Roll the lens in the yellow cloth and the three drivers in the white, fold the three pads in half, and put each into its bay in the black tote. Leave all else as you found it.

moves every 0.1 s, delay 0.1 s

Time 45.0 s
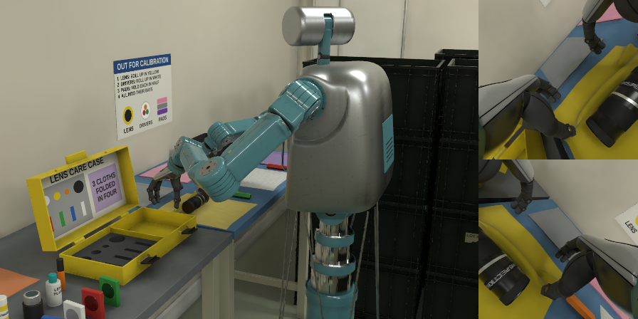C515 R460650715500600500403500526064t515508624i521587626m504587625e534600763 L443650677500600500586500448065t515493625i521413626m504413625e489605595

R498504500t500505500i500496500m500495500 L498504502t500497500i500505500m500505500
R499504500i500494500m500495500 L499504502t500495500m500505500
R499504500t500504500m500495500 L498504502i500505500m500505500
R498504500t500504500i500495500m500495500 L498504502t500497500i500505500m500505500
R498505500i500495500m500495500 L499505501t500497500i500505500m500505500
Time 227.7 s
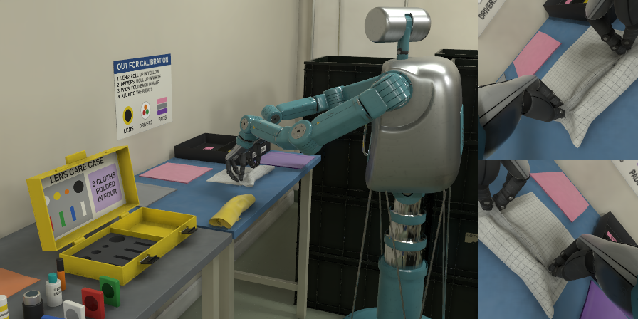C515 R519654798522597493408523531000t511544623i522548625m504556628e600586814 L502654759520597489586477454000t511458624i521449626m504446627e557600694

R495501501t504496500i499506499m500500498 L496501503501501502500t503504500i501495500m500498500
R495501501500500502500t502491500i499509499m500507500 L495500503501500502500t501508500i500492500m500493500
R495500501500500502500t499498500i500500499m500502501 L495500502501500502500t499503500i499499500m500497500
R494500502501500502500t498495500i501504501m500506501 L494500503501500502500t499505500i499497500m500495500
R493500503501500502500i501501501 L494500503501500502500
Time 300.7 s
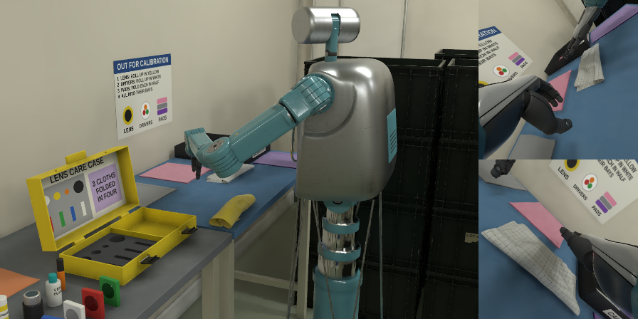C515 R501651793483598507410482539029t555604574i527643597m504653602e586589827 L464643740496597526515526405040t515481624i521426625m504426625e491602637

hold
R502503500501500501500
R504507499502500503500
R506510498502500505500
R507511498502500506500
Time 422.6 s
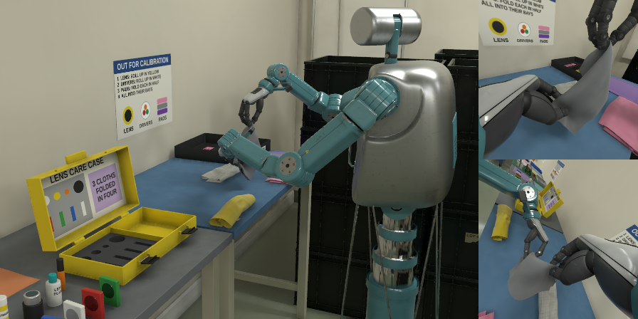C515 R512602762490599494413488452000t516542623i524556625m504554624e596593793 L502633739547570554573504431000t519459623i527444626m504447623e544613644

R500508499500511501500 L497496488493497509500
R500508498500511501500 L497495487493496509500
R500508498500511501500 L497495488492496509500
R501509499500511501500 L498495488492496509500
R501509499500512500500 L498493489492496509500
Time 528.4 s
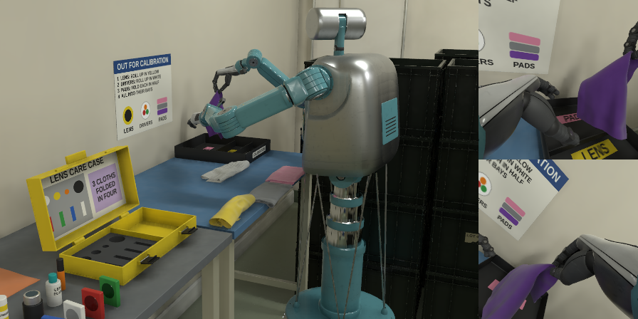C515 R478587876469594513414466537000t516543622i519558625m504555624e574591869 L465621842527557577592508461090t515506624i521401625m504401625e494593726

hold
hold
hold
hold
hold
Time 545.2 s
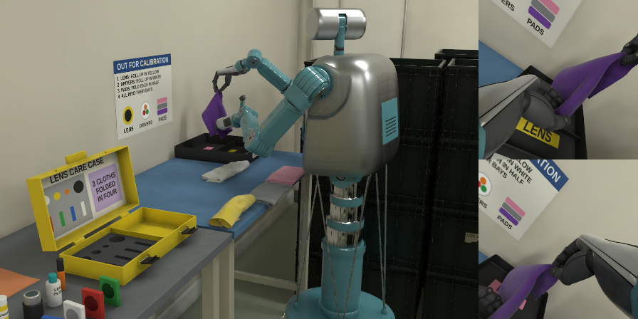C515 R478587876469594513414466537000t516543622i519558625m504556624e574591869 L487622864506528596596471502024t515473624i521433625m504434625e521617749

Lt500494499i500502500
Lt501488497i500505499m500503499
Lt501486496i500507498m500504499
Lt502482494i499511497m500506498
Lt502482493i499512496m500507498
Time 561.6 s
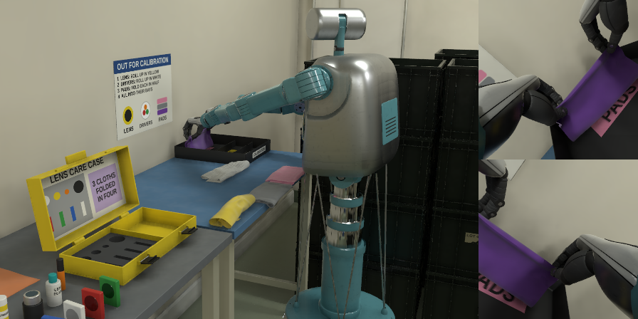C515 R463636900461590521421456542000t514543623i518557625m503555624e571596860 L447639861466590527571544444000t519457622i521441625m504444624e511587771

R506506498498500497500 L504506498498500497500
R506507498498500496500 L504506498497500497500
R506508498498500496500 L504507498497500497500
R506508498498500496500 L504507498498500497500
R506508498498500496500t504523489 L504507498498500497500
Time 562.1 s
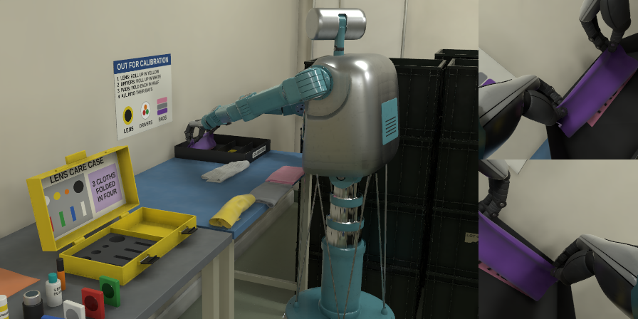C515 R467640899467593517418463544000t514543623i518557625m503555624e572598860 L449643860471593523573537442000t519457622i521441625m504444624e512588772

R505507498498500496500 L504507498497500497500
R506507498498500496500 L505507499497500496500
R506507498498500497500m501492497 L504507498497500496500
R506508498498500497500 L504506498498500497500
R505507498499500496500 L505506498498500497500
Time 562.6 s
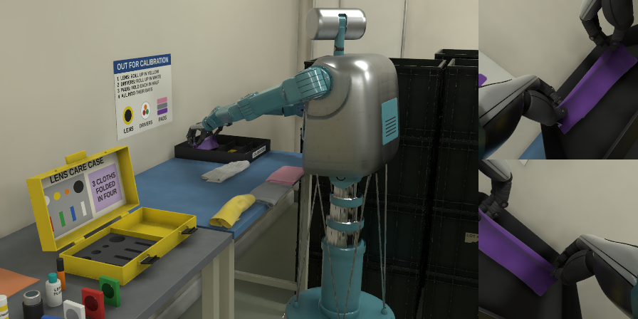C515 R470644897474596514416470545000t514542623i518557625m503555624e573599861 L452647859477596518575529441000t519457622i521441625m504444624e514587774

R506508498499500496500 L505507498497500497500
R507508497498500496500 L505507498497500497500
R507509498497500497500 L505507498497500497500
R507508498498500497500 L506507497498500497500t500478490m500507497
R507508498498500496500i502481492 L506506497498500497500
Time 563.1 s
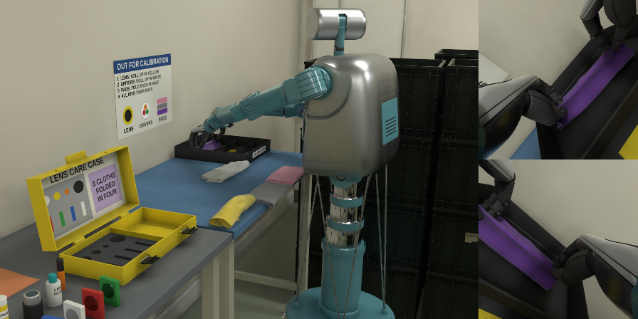C515 R474648896480597510414477546000t514542623i518557625m504555624e574600861 L455650857482597514577522440000t519458622i521441625m504444624e516587776

R506507497 L504506497498500497500
R505506498499500497500 L504506498498500497500i499518493
R504506499 L504504499498500498500
R503504499499500498500m501492496 L502503499
L501502499t499478489
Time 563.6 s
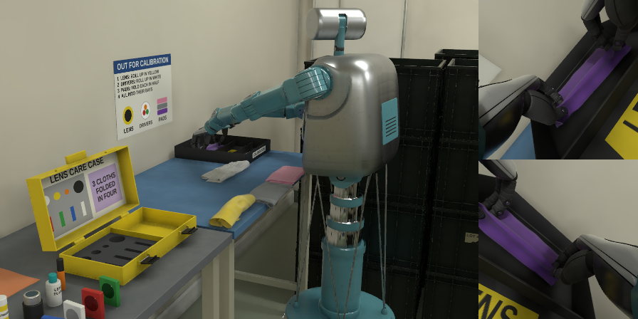C515 R477652894485599508413483546000t514542623i518557625m504555624e575602861 L457653856487599510577517439000t519457623i523441625m504445624e517587776

hold
hold
Lm501507497
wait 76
R501500500 L501501499499500499500
R502500500 L503500499
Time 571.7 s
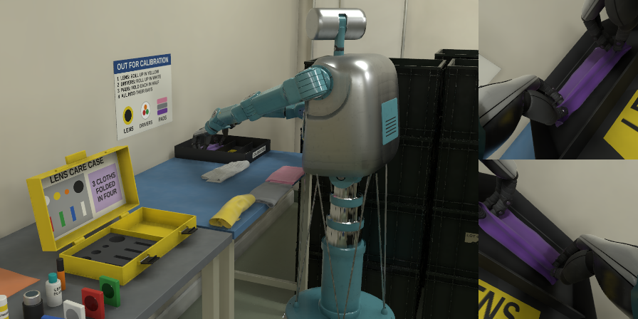C515 R477652894486599508413484546000t514542623i518557625m504555624e575602861 L458653856487599510577516439000t520457623i523441625m505445624e517588776

R503500499499500499500 L504499499
R503499499 L505498498500500499500
R503499499499500499500 L505497497e489500490
R503498498500500499500 L505497498499500499500e491496493
R503498498500500499500 L505497498
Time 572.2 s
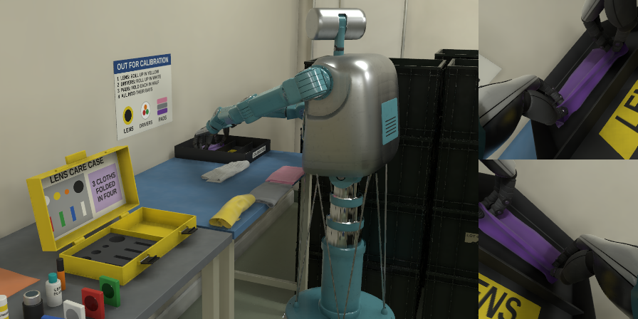C515 R479652894487599506413486546000t514542623i518557625m504555624e576602861 L460653855489599509578515439000t520457623i523441625m505445624e513589771

R503500499 L505498497499500498500
R502498499499500499500 L504498498
L502499499t499477489
L501499500
hold
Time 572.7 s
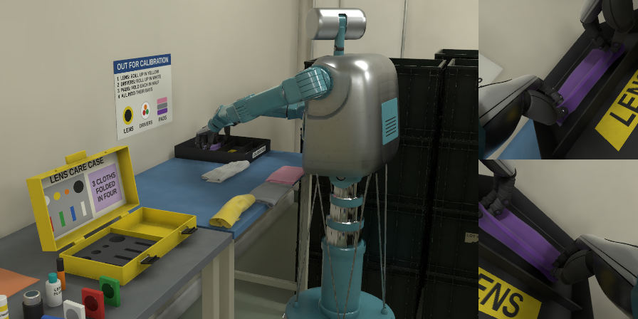C515 R480651893489599506412487547000t514542623i518557625m504555624e577603862 L462651854490599508578513439000t520457623i524441625m505445624e510589769

L500500500
Li496518492
hold
hold
Li500519492
hold
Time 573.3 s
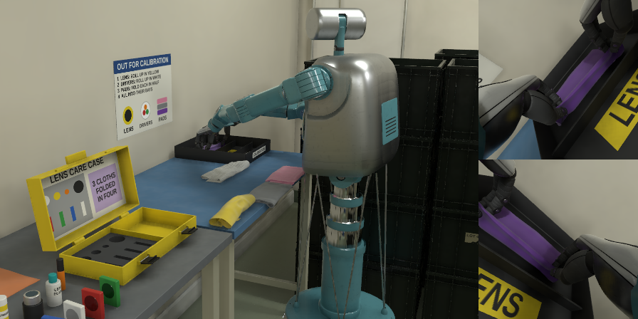C515 R480651893489599506412487547000t514542623i518557625m504555624e577603862 L462651854490599508578512439000t518457623i520441625m504446624e510589768

Rt503517493i502485494m500494498 Lt500484493i501515495m500505498
R501500500t502503499i503495498m500500499 L501499499t498498499i501506498m500499500
R501499500t501493501i502502500m500504501 Lt497508501i501500500m500495501
R501498500i501502500 L501499500t496509502m500495501
R501498500t499489501i500506500m500507501 L501498499t496512501i500496500m500492500
R501498499t499494501i500503500m500503500 L501497499t498507501i500497500m500496500
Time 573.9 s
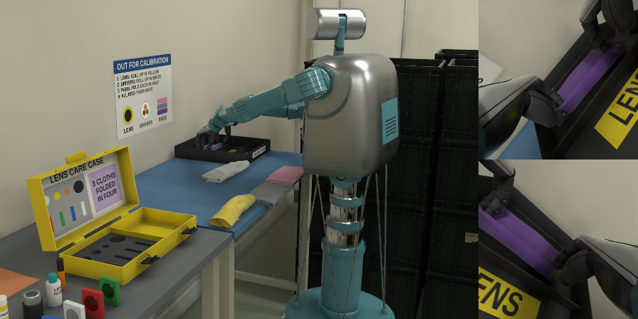C515 R480650893489599506412487547008t516536624i521558625m504558625e578604862 L463651854490599508578512439009t516465624i521441625m504441625e509589768

R501497499t500494501i500505500m500505500e502498504 L501497499t499506500i500495500m500495500
R501496499t500498500i500502500m500502500 L502496500t500501500i500497500m500498500
R501495500t500497500i500504500m500505500 L502495500t500503500i500496500m500496500
R502495499t500499500i500502500m500502500 L502494500t500502500m500498500
R502493499t500496500i500504500m500504500 L502493499t500503500i500496500m500497500
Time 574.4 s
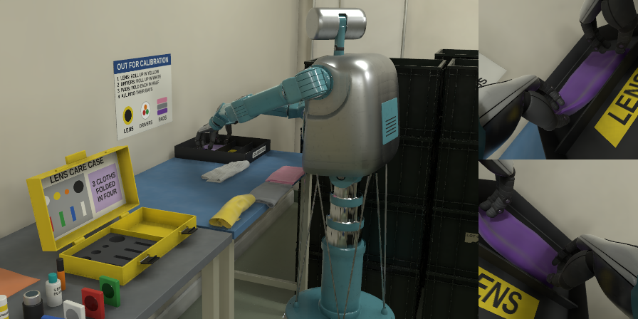C515 R481649893489599506412487547021t515529624i521564625m504565625e579603863 L463649854490599508578513439022t515472624i521435625m504434625e508588766

R502492499t500498500i500502500m500502500 L502491499i500498500
R502490499t500496500i500504500m500503500 L502490498t500503500i500497500m500497500
R502488499t500498500i500502500 L502488498e492493495
R502486499t500497500i500503500m500503500 L502486497t500503500i500498500m500497500
R502484499 L502484497i500498500
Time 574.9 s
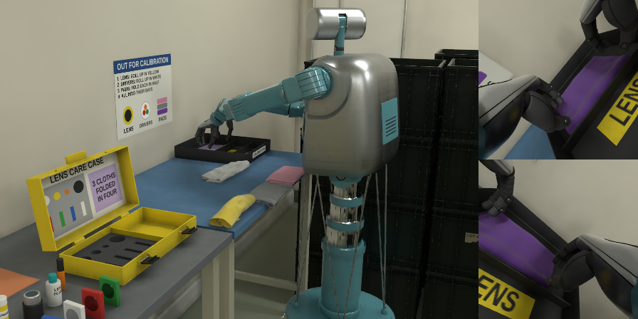C515 R482643892489599506412487547029t515525625i521569625m504569625e580604865 L464643853490599508578513439030t515475624i522431625m504431625e505586763

R502483500501500501500t500497500i500502500m500502500 L503483496500500501500t501502500m500498500
R502484500i500502500m500502500 L502484496i500498500
R502488499 L502487497
R500490499 L501490498t500501500
R500495500 L501495499501500500500
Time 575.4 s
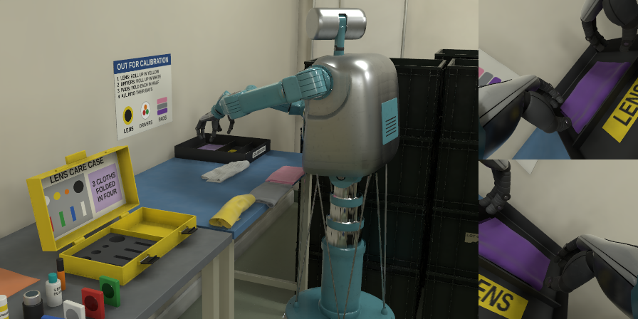C515 R483635892488599507413486546035t515522624i521572625m504572625e581603867 L466635851489599508578514439034t515477624i522428625m504428625e501584760

hold
L500500500500500500500
hold
L500500500
B496503501
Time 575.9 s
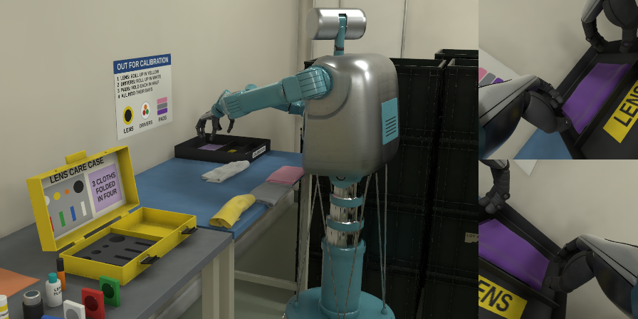C515 R483634892488599507413486546035t515522624i521572625m504572625e581603867 L466634851489599509578514439035t515478624i522428625m504428625e500583759

B489509503
B481515506
B473520508
B466525510
B460530511
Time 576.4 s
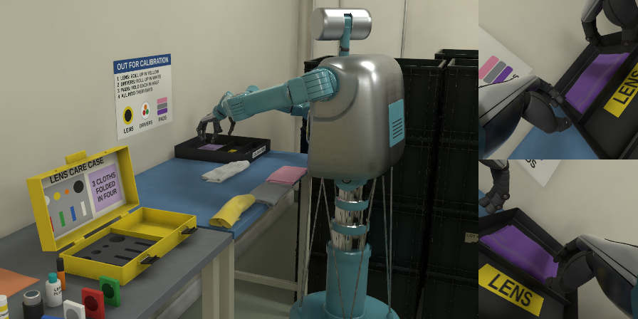C515 R485635878488599506412486545035t515522624i521572625m504572625e583603857 L468634837489599508579514441035t515478624i522428625m504428625e504583748

B455533513
B452536514
B449538515
B448539515
B447539515
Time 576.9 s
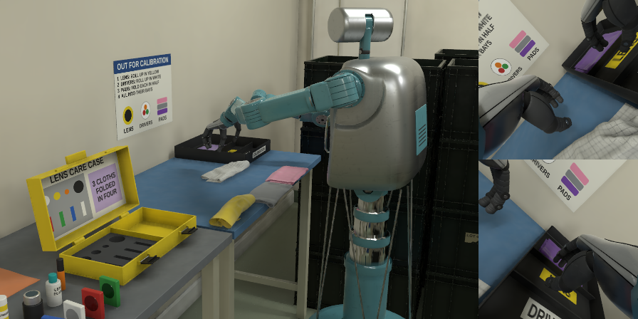C515 R491635840488599506409486540035t515522624i521572625m504572625e590603826 L477634798488599508582514445035t515478624i522428625m504428625e517583713

B448539515
B450537515
B454534514
B458531512
B463528511
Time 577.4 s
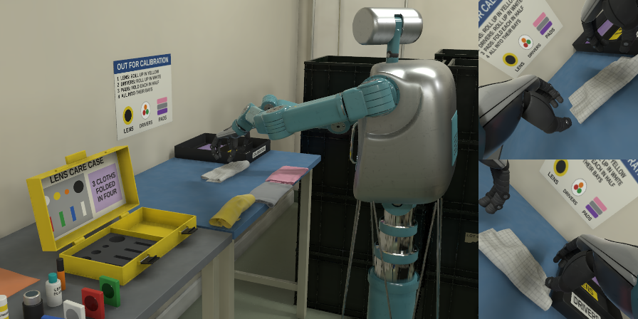C515 R500634801487599505407486535035t515522624i521572625m504572625e600603792 L489634758488599507585514450035t515478624i522428625m504428625e533583675

B469523509
B477518507
B484512505
B492506502
hold
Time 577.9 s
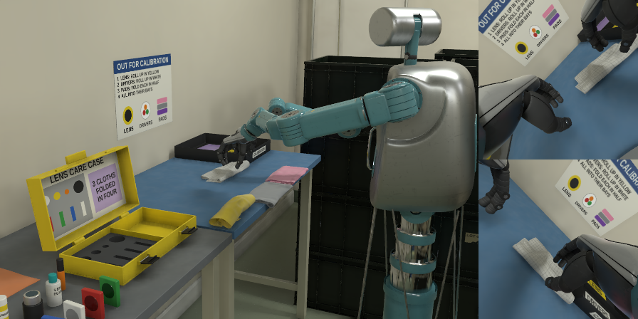C515 R506634782487599505406486532035t515522624i521572625m504572625e606603774 L495634739488599507587514452035t515478624i522428625m504428625e543583654

hold
hold
hold
hold
hold
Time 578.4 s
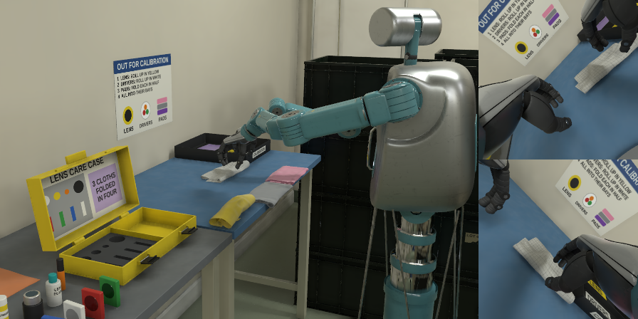C515 R506634782487599505406486532035t515522624i521572625m504572625e606603773 L495634739488599507587514452035t515478624i522428625m504428625e543583654

hold
R506499494501500502500 L505500495501500502500t500501500m500499500
R513499488501500504500t500498500i500501500m500501500 L510499489502499503500t500502500i500499500m500498500
R518500484502500505500 L513499485502499504500
R521499482502500506500i500502500m500502500 L515499484503499505500t500502500i500498500m500498500
R524499479502500506500 L517500482503499506500m500499500
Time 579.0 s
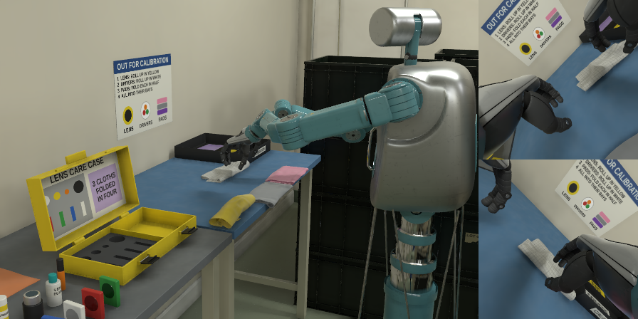C515 R510634778482598507407481532037t515521624i521572625m504573625e612608774 L498634735483598509586519453037t515479624i522427625m504427625e542585647

R525500477502500507500t501498500i500502500m500502500 L519500480503499507500t500502500i499498500m500498500
R526500475502500508500 L521500479504499508500m500499500
R527500476503500508500t500498500i500502500m500502500 L521500479504499508500t500502500i500498500m500498500e501508474
R527500477503500508500t500498500 L521500479504499508500m500499500e501507477
R526500477503500509500t500498500i500502500m500502500 L521501480504499508500t500502500i500498500m500498500
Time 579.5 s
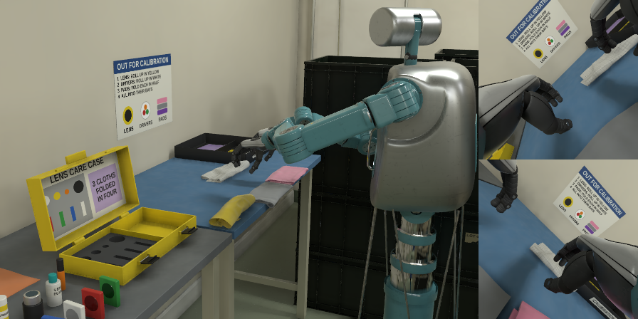C515 R523633766468594511411466531041t515519624i521575625m504575625e627620772 L508633725470594516583534457042t515481624i521425625m504425625e542591633

R524501479503500508500 L520501482504500507500i500499500m500499500
R522501481503500508500t500498500 L519501483503500507500t500502500i500499500m500499500
R521503483503500508500i500501500e527510493 L519503484503500508500m500499500
R521505484503500508500t500498500i500501500m500501500e528508493 L520505485504500508500i500499500
R521509485503499509500i500501500 L520509484504501508500i500499500m500499500
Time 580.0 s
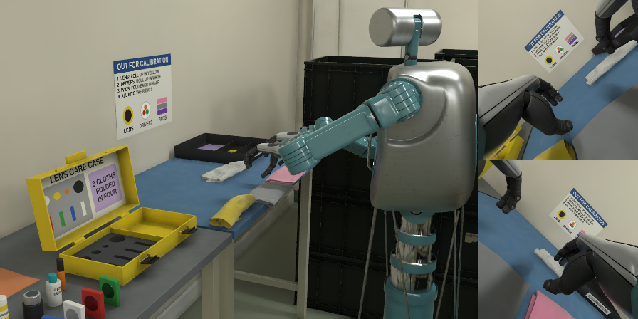C515 R536634755454587516418451528046t515517624i521577625m504577626e642627767 L519634715456587522577549460046t515484624i521423625m504423625e544597622

R521512484503499510500i500502500m500502500 L520512484504501509500t500502500i500498500m500498500
R521514484503498510500t500499500 L520514484505502509500m500499500e510513487
R520515485503498510500t500498500 L520515485505502509500m500499500e510512487
R519516487503498510500 L520516486505502509500i500499500m500499500e512513489
R518517487503498509500i500501500m501501500 L519516487505502509500i500499500
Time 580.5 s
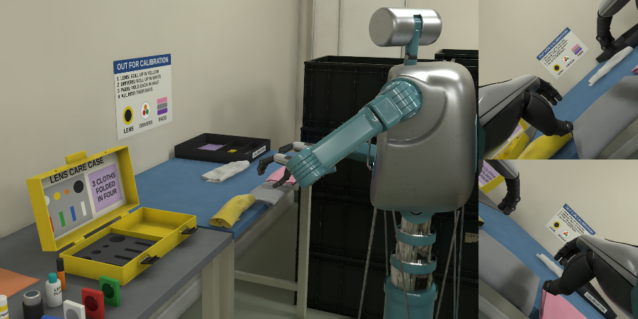C515 R546639747438576519427435523049t515515624i521579625m504579626e660632761 L529639707444577531567564463049t515485624i521421625m504421625e550603614

R516516488503498508500 L516516488504502508500
R514514490502498507500m500501500 L514515490503502506500t500501500
R510511493501498506500 L511512492503501505500
R507509496501499504500 L508509495502501504500
R504505498501500502500 L504505498501501502500
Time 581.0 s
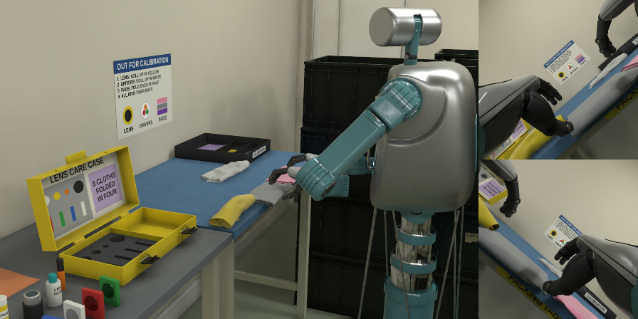C515 R554646741427566520437425518052t515514624i521580625m504580626e674632752 L537647701435566538557575466051t515486624i521420625m504420625e556610610

hold
R500500500
hold
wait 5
R499503500t500499500i500501500m500501500 L499503500t501501500i500499500m500499500
R499507501500500501500t500498500i500502500m500502500 L498506500501500501500t501502500i500498500m500498500
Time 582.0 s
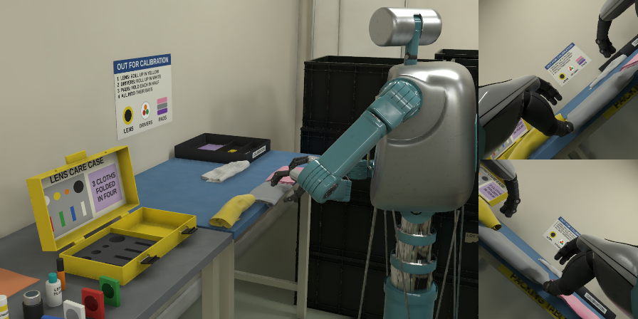C515 R555648740426564520438424517052t515514624i521580625m504580626e675632751 L538648701434564539555577467051t515486624i521420625m504420625e557610610

R498510501500500502500 L498509501i500498500m500498500
R498511501t500498500i500502500m500502500 L498511501501500501500t500502500i500498500m500498500
R497511501501499501500i500502500 L497511501t500502500i500498500m500498500
R497511502501499502500t500498500i500502500m500502500 L497511501501500501500t500502500i500498500m500498500e500502506
R496511503 L496511501501500502500
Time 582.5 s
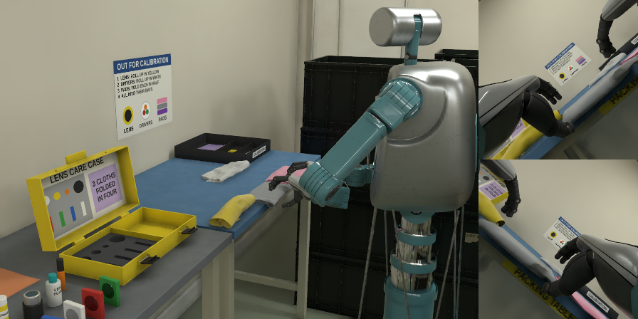C515 R554653741424562520440422516057t515511624i521583625m504583626e674632751 L536653701433562540554578468056t515489624i521417625m504417625e558612611

R496510503500500501500i500501500 L495510501i500499500m500499500
R495508502 L495508501t500501500
R495506502500501501500 L495506502500500501500
R494504503 L494504503
R493503504 L493503504
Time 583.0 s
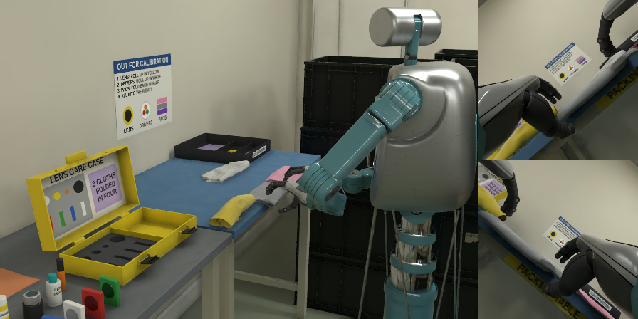C515 R551657742423560521442420516059t515510624i521584625m504584626e670633752 L534657702432560541551580469059t515490624i521416625m504416625e558613614

R491502504 L490502504
R489502504t501501500i500499500m500499500 L489502504501500500500t500499500i500501500
R489501504 L489501504m500501500
R491501504501500501500 L491501504m501500500
R493501503t500505500i500497500m500498500 L493500503t500495500i500503500m500502500
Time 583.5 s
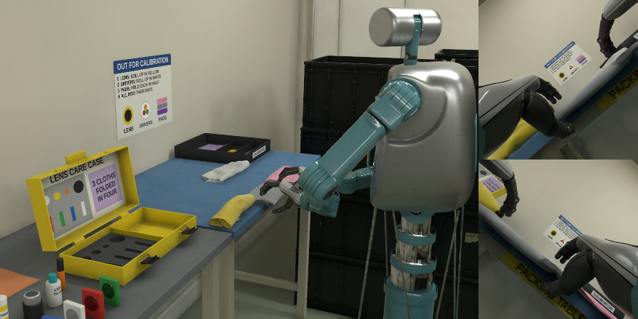C515 R546658745423560521442420516058t515511624i521583625m504583626e665633752 L528658704432560542551580469058t515490624i521417625m504417625e558613615

R495501502t500502500 L495500503t500498500i500502500m500502500
Rt500504500 Lt500497500i500502500
Rt500501500i500498500m500498500 L500500500t500493500i500505500m500503500
R501499500t500503500i500498500 L501499500t499500500i500501500m500501500
R501498499t500508499i500494499m500496499 L502499499t500494500i500504500m500503500
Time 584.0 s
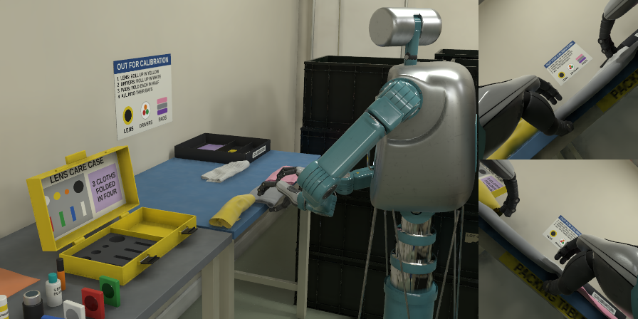C515 R544659745423559521443420516051t515514624i521580625m504581626e663633753 L527658705432560542551580469048t515484624i521421625m504419625e557613616

R501498499t500503500i500496500m500495500 L502498499500500501500t500499500i500502500
R502498499t500505500i500496500m500497500 L502498499t500496500i500505500m500505500
R502498499t499500500i500499500 L502499500t500497500i500504500m500505500
R502498499t500503500i500495500m500495500 L502499500t500496500i500505500m500505500
R502498499t500503500 L502498500t500496500i500504500m500505500
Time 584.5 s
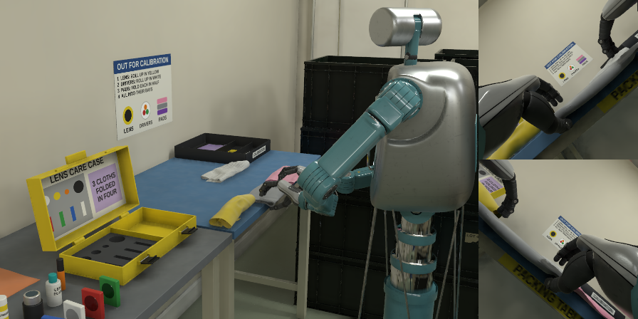C515 R545657745423560521443420516041t515520624i521574625m504576625e664633752 L528657705431559542551581469040t515480624i521426625m504425625e558613616

Rt500504500i500496500m500495500 L502498499t500496499m500502499
R501499499t500501500i500499500m500499500 Lt501487497i500508498m500504499
R501499499t500508498i500495499m500497499 L501499499t500501500i500501500m500501500
Rt499500500i499500500m500499500 Lt500495499i500504499m500502500
Rt500506499i500496499m500497499 Lt499504501i500498501m500501501
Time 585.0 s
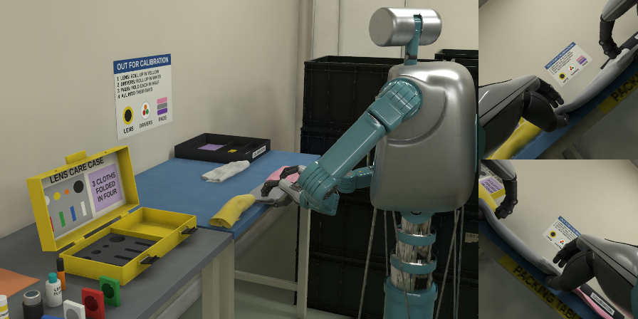C515 R546657744423560521442420516028t515526624i521568625m504570625e665633752 L529657705431559542551581469027t516473623i521433625m504430625e558613615

Rt500498501i500501501m500499501 Lt500498500i500501500
Rt500503500i500498500m500499500 Lt500493499i500504499m500502499
Rt500497501i500502501m500501501 Lt500502501i500499501m500501500
Ri500501500m501500500 Li500497501
Rm501500500
Rt500499500m500500499
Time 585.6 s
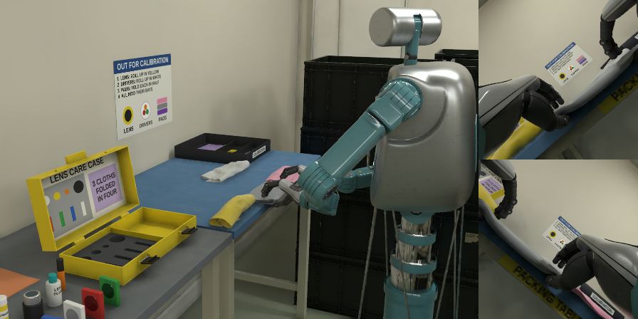C515 R546657744423560521443420516029t515525624i521569625m504569625e665633752 L529657704431559542551581469027t515474624i521432626m504431625e558613615

Rm499500500
hold
R500499501499500497500 L500500500499500497500e496496501
R499499501498500495500t500501500 L499499501497500495500t500499500i500501500m500501500
R499499500498500493500t500505499i500497499m500498499 L498498501496500494500
R499499500498500493500t500502500i500498500m500498500 L499499501496500493500t500498500
R499499500499500494500t500503500 L500499501497500494500t500494499i500504499m500502499
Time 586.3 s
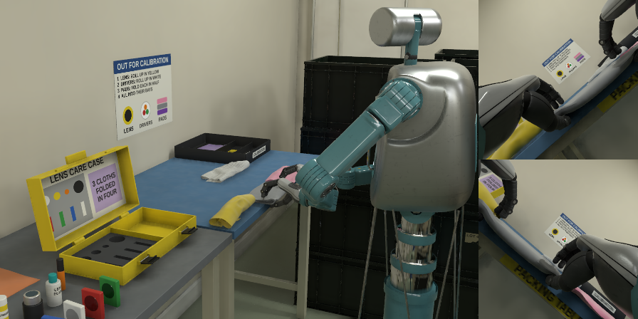C515 R546657745427565520437424517028t515526624i521568625m504569625e666634750 L528657705435565539555576466028t515474625i521432626m504432625e556611615

R499499500499500495500t501506499i500497500m500498500 L500499500498500496500t500497500i500503500m500503500
Rt500499500i500500501m501500500 L499499500t500496499i500503499m500501499
R500499500t500504499i500497499m500498499 L499499500499500499500t500499500i500501500m500501500
Rt499500501i500498500m500497500 Lt500498500i500501500
Rt500502500i500497500m500499500 Lt500493498i500505499m500502500
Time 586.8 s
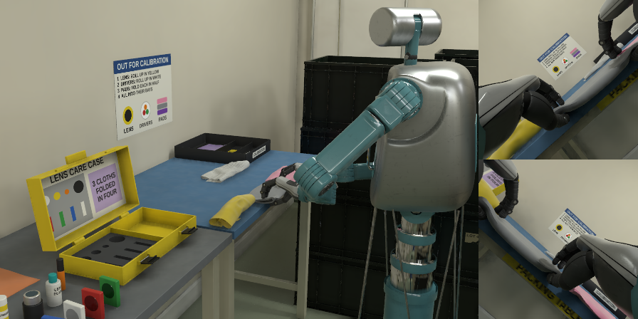C515 R546656745431570519432429518022t515529624i521566625m504567625e665634751 L528656705439570537560571464020t515470624i521435625m504434625e555609614

R501500500t501510497i500492498m500497499 Lt500497500i500504500m500504500
Rt500503500i500497500m500496500 L501499500t500498501
R500499500i500497501 Li500502501m500504501
R500499500500500499500t499498502m500497501 Lt500498501i500503501m500504501
Ri500499500 Lt500499500i500502500m500502500
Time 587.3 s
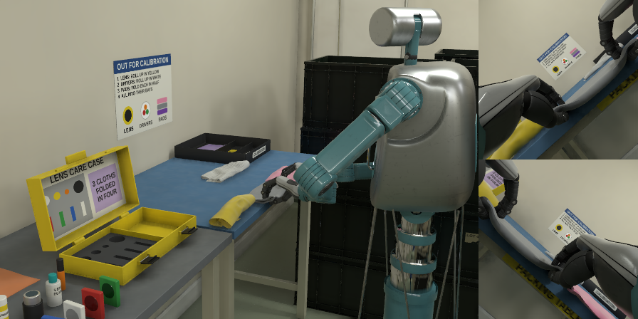C515 R546656745431570519432429518011t515535624i521560625m504562625e665634751 L529656705439571537560571464012t515466625i521439625m504438625e555609614

Rt501510497i500493497m500496499 Lt501488496i499507497m500504498
Rt502520493i499487495m500493497 Lt502480493i499512495m500506497
Rt502521492i499486495m500492497 Lt502481493
Rt502518492 L500499499t502482493i500511496m500505498
Rt503522490i499484493m501494497 Lt502477490i499515494m500507497
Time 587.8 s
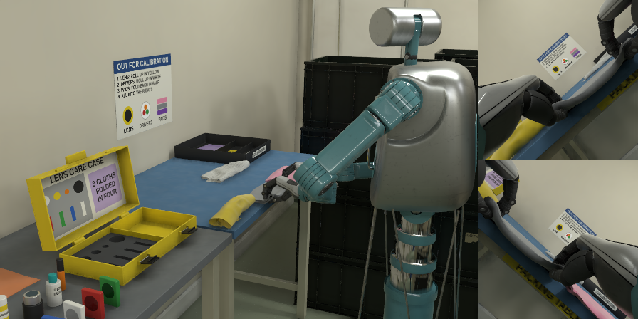C515 R546656745432571519432429518002t515540623i520556624m504556624e665633751 L529656705439571537560571464002t516460623i521443624m504443624e555609614

Rt503523489i499484493 Lt503476489i499516493
Ri500483493m501494497
Lt503476488i500517493m501507497
Rt503524490
Rt502524489m500493497
